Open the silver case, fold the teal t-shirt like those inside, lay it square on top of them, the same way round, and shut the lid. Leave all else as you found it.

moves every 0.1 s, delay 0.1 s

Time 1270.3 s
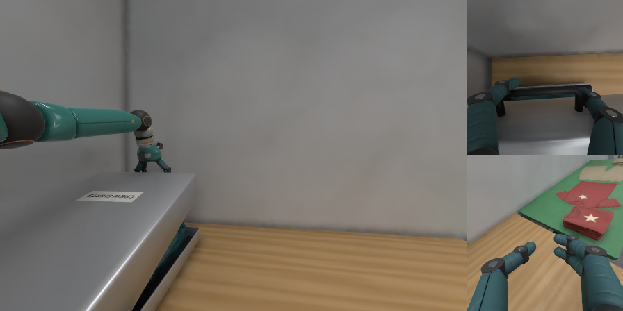C500 R650516276567549556558514420028t500477645i512522647m488522647e571544216 L423526416506592540598502480103t500559647i512461648m488417642e402487321 E538500

L494500496500499499500t500480501i500501500m500525509 B499502496
L493500496499499499500t500487501i500491500m500520508 B499502495
L492499495499498500500t500492501i500487500m500517507 B500502495
L492499495t500495501i500487500m500514506 B500502494
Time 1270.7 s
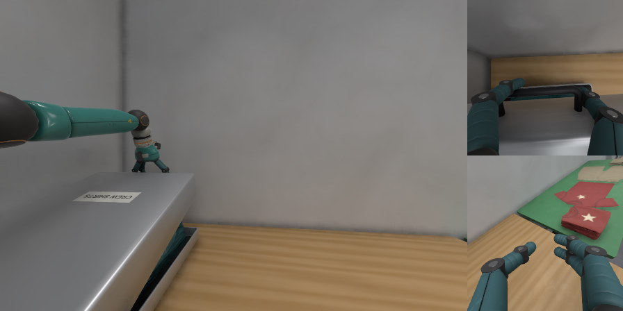C500 R651516276567549556558514420028t500477645i512522647m488522647e571544217 L421526415506592540598502481108t500561646i512455648m488417642e400487320 E538500

L492500495500498500500t500496501i500491499m500512505 B500502494
L492500494 B499503493
L492500494t500490501i500500499m500513505 B499503493
L492500494500498499500t500482502i500507501m500517507 B499503492
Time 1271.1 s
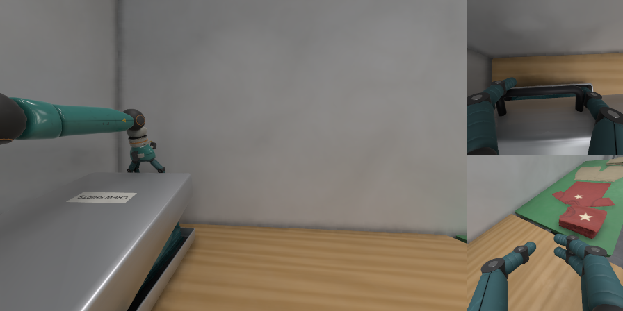C500 R651516276567549556558514420028t500477645i512522647m488522647e571544217 L418526412505592540599502483112t500562646i512448647m488419643e397486318 E538500

L492500494t500473501i500514500m500523508 B500503492
L492499493499498500500t500470501i500516501m500527509 B500503492
L491499493t500474501i500510500 B500504492
L490499493500498499500t500480501i500500501m500525509 B499504491
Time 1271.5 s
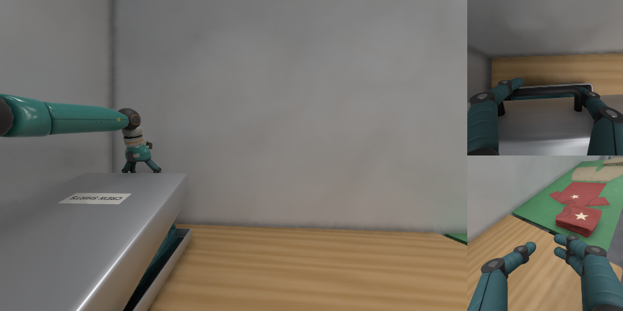C500 R650516276567549556558514420028t500477645i512522647m488522647e571544217 L414526410504592539599502486102t500559647i512461648m488417642e393485315 E538500

L489499493t500487501i500490500m500520508 B499504491
L489499493500498500500t500492501i500486500m500516507 B499503491
L489499493500498500500t500495501i500487499m500513506 B499504491
L489500493500498500500t500496501i500493499m500512505 B499504490
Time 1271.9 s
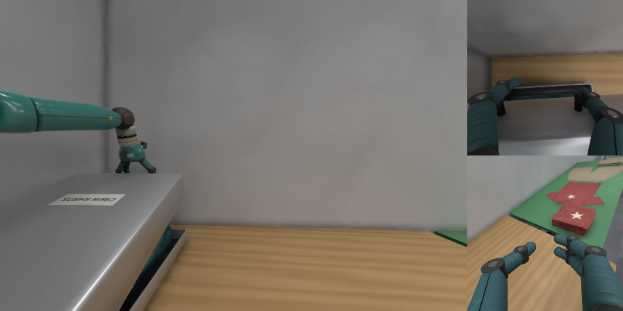C500 R650516276567549556558514420028t500477645i512522647m488522647e571544216 L410526407503592540599502488111t500561646i512449648m488417642e389483313 E538500

L489500492500498499500t500492501i500499499m500514506 B500504490
L490499492500498499500t500485501i500506500m500517506 B500504490
L491499492500498500500t500476501i500512500m500522507 B499504490
L491499492500498500500t500474501i500513500m500525508e492496494 B499504490
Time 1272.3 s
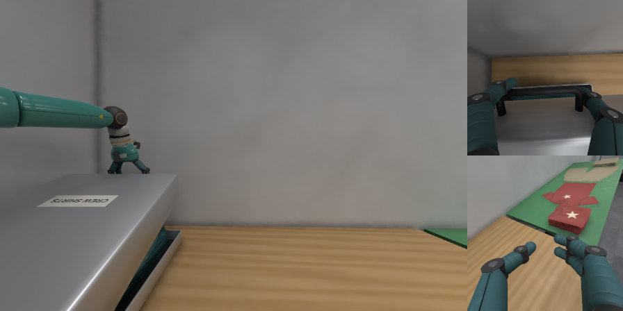C500 R651516276567549556558514420028t500477645i512522647m488522647e571544216 L406526404501592540600502491108t500560646i512452648m488418642e385480309 E538500

L490498492500498499500t500477501m500526509 B499504490
L490499493t500481501i500502500m500524508 B500504490
L490499493500498500500t500487501i500494500m500520507 B500504490
L491499493500498500500t500492501i500491500m500516506 B499504491
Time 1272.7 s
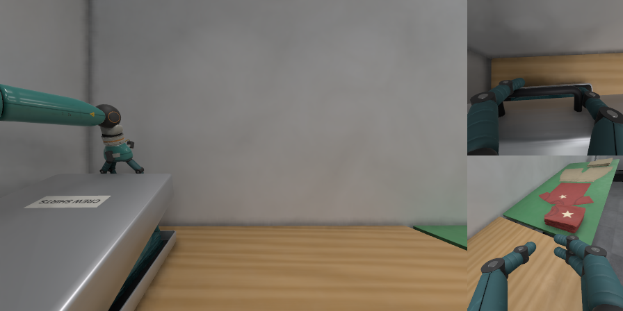C500 R651515276567549556558514420028t500477645i512522647m488522647e571544217 L402526401501592540600502494104t500559646i512459648m488417642e382477306 E538500

L491498493500498499500t500496501i500489500m500514506 B499504491
L491498492500498499500t500497501i500491500m500512506 B499504491
L491499493500498500500t500495501m500512505 B500503490
L492499493t500489502i500501500m500514506 B500503491
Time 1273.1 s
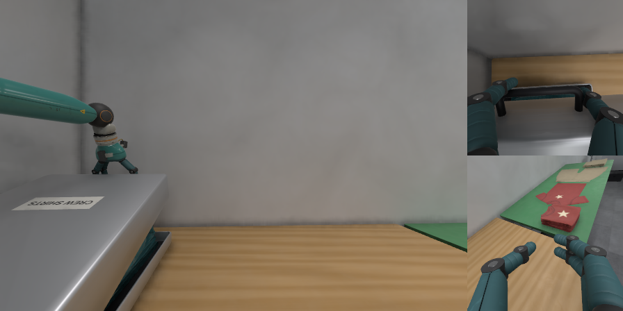C500 R651515276567549556558514420028t500477645i512522647m488522647e571544217 L398526398500592540600502497113t500562646i512447648m488418643e379473302 E538500

L494498493500499500500t500482502i500508500m500519507 B499504491
L495498493500498500500t500473501i500516500m500527509e497489493 B499504491
L494499494t500471500i500516500m500531510e497493494 B500503492
L494499494500499499500t500475500i500509500m500529509e495499494 B500503493
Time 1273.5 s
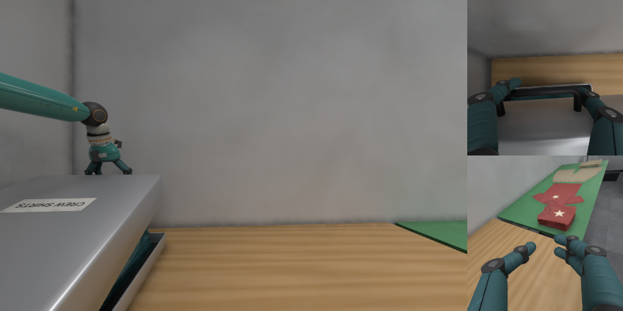C500 R651515276567548557558514420028t500477645i512522647m488522647e571544217 L395526395499592540600502499102t500558647i512460648m488417642e378469299 E538500

L494500494500498500500t500482501i500499500m500526509 B499503493
L493499494t500490501i500492500m500521508 B499503493
L493499494t500496500i500488500m500518507 B500503493
L494500495500498499500t500498500i500488500m500516507 B500502494
